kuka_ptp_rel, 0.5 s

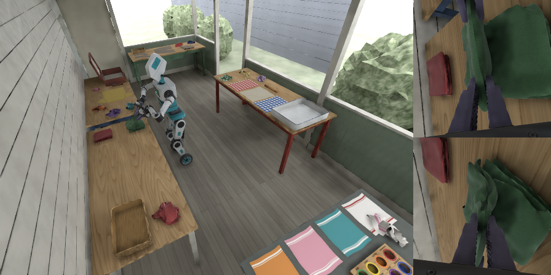R joints 47 53 -72 134 -160 58 -13, 465 -85 133, 67 42 -62, -69 3 -73, 13. L joints 68 41 -93 130 20 -66 0, 470 36 133, 67 -37 -65, -69 2 -72, 13. Torso joints 391. Base. Camera 635 2283 1506, -34 -69 -64, -88 48 -5

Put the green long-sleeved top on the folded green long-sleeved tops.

R: PTP_REL {A1 -13.02, A2 -1.74, A3 6.94, A4 0.93, A5 -4.56, A6 0.99, A7 -3.71}
R: GRIP(7.1)
L: PTP_REL {A1 -4.26, A2 0.19, A3 -2.19, A4 1.27, A5 -4.92, A6 -0.67, A7 2.08}
L: GRIP(7.8)
SET_torso({t1 1.4})
